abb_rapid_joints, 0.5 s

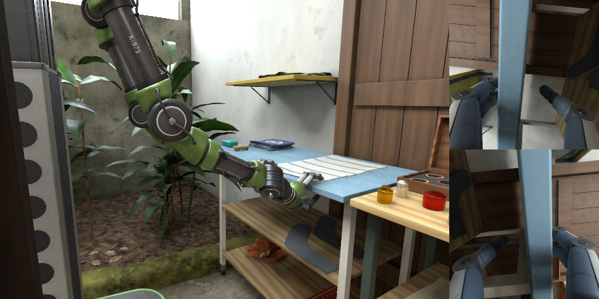R joints 3 15 48 49 -19 -59, 721 -184 776, 97 26 4, -4 -1 100, 52, tips 0 -34 145, 12 35 147, -12 35 147. L joints -25 14 50 -56 -25 70, 686 46 776, 100 2 4, 4 0 -100, 52, tips 0 34 146, 12 -35 146, -12 -35 147. Torso joints 637. Base. Camera 96 -903 1073, 36 92 -18, 93 -37 0
T_ROB_R: MoveAbsJ [2.9,15.0,48.3,48.8,-18.6,-58.5], vmax, fine, tool0;
T_ROB_R: g_MoveTo 52.4;
T_ROB_R: Set_thumb [0.0,-34.4,145.2];
T_ROB_R: Set_index [11.5,35.2,147.0];
T_ROB_R: Set_middle [-11.5,34.9,146.9];
T_ROB_L: MoveAbsJ [-25.2,14.2,49.6,-55.9,-24.9,70.1], vmax, fine, tool0;
T_ROB_L: g_MoveTo 51.7;
T_ROB_L: Set_thumb [0.0,34.1,145.5];
T_ROB_L: Set_index [11.5,-34.7,146.3];
T_ROB_L: Set_middle [-11.5,-34.6,146.8];
Set_torso [636.9];
Set_base [0.0,0.0,0.0];

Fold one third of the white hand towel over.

T_ROB_R: MoveAbsJ [3.0,13.6,50.1,48.0,-19.1,-57.7], vmax, fine, tool0;
T_ROB_R: g_MoveTo 36.1;
T_ROB_R: Set_thumb [0.0,-34.5,145.2];
T_ROB_R: Set_index [11.5,30.2,146.0];
T_ROB_R: Set_middle [-11.5,30.0,146.5];
T_ROB_L: MoveAbsJ [-25.7,12.9,51.1,-55.6,-25.5,70.0], vmax, fine, tool0;
T_ROB_L: g_MoveTo 47.4;
T_ROB_L: Set_thumb [0.0,34.2,145.5];
T_ROB_L: Set_index [11.5,-30.7,146.3];
T_ROB_L: Set_middle [-11.5,-31.1,146.8];
